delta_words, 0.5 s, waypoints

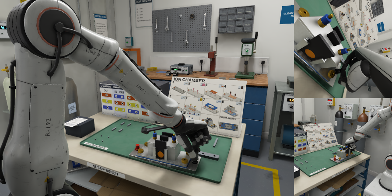R 193 450 718, 42 89 -18, 43 -2 90, 0, tips 24 57 152, 28 72 153, 10 63 92, -14 60 82, -31 59 74. Base. Camera 491, -1 27 96, 100 3 0

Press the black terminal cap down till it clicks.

R away 1t502509497i501492498m500502497r499502498l500500499 B500500500
